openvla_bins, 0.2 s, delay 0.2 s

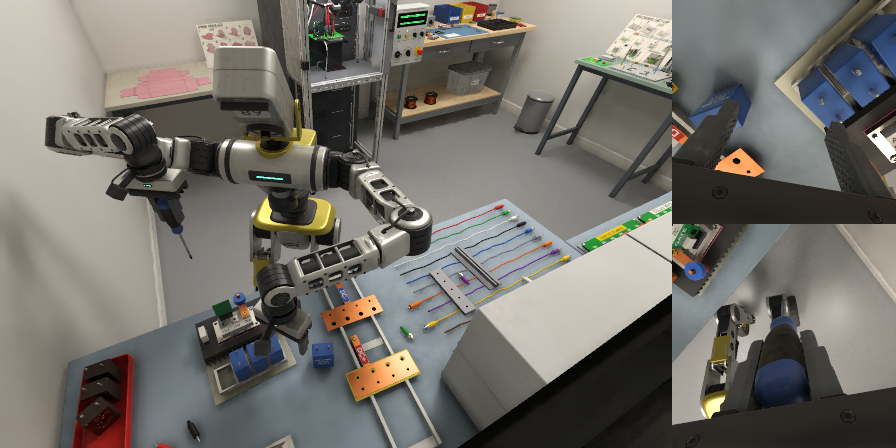R -385 -19 754, 0 72 69, -99 -8 8, 29. L -109 260 722, -1 72 69, -88 -33 34, 75. Base. Camera 807, 0 -72 -69

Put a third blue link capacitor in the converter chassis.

128 128 128 128 128 128 1 151 129 131 129 97 97 173 128 128 128
